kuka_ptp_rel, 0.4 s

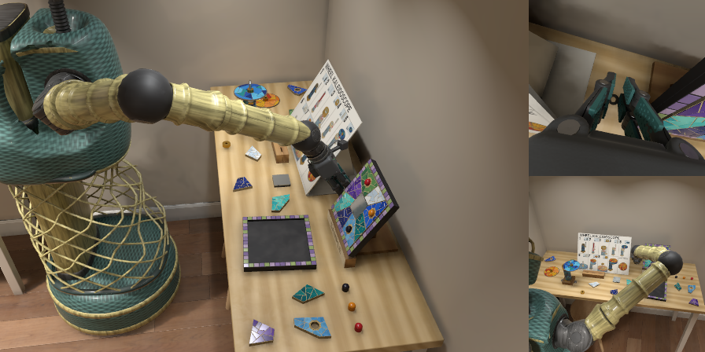R joints 129 43 29 98 -93 -31 -128, 894 -365 859, 55 3 -83, 5 -100 -1, 16. Torso joints 523. Camera 607 -1490 1808, 3 78 -62, 100 -4 0

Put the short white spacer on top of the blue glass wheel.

PTP_REL {A1 8.87, A2 3.22, A3 -1.97, A4 11.04, A5 -3.35, A6 -3.69, A7 4.34}
GRIP(0.0)
